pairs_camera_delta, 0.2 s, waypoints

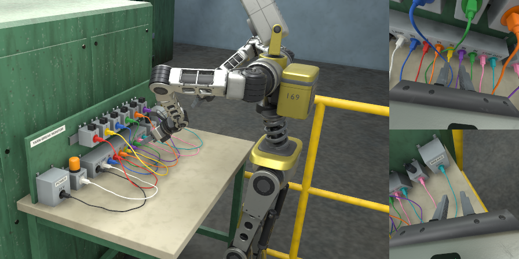R 8 -120 1971, -48 58 65, 65 -26 71, 29. L -211 50 1732, -74 44 50, 38 -33 86, 23. Base. Camera 809, 6 -92 -38

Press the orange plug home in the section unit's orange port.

R: position x=+0 y=+0 z=+0 | L: position x=-6 y=+12 z=-31 rotation rx=-2.7 ry=+2.3 rz=-5.8 | base forward=+0 left=+0 turn_left=+0.0
